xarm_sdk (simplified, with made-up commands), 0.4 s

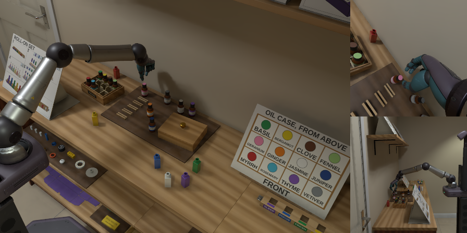R 782 -42 141, -1 0 -100, 91 41 -1, 29, tips 15 25 124, 24 69 125, 6 68 125, -10 41 66, -22 40 59. Base. Camera -330 -1042 1207, 60 43 -67, 59 -80 2
arm.set_servo_cartesian([781.5, -42.0, 140.9, -179.6, 0.0, 114.3])
arm.set_gripper_position(252)
arm.move_thumb(14.8, 25.0, 124.4)
arm.move_index(23.7, 68.5, 125.2)
arm.move_middle(6.0, 68.5, 124.9)
arm.move_ring(-9.9, 40.8, 65.5)
arm.move_little(-21.8, 39.7, 58.7)
base.move(0.0, 0.0, 0.0)

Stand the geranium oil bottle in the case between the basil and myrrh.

arm.set_servo_cartesian([782.7, -44.8, 129.2, -179.8, 0.1, 114.3])
arm.set_gripper_position(254)
arm.move_thumb(14.9, 24.7, 124.4)
arm.move_index(23.7, 68.6, 125.2)
arm.move_middle(6.0, 69.3, 124.9)
arm.move_ring(-9.9, 39.9, 65.7)
arm.move_little(-21.2, 39.2, 59.3)
base.move(0.0, 0.2, 0.0)
